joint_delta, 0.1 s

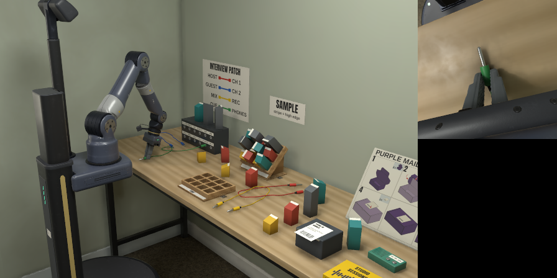R joints -20 52 97 10 49 -165, 373 146 18, -34 2 -94, 5 100 0, 13. Torso joints 533. Base. Camera -781 -1901 884, 58 75 -31, 79 -61 -1

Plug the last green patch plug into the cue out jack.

R507456503502538523487 B500500500
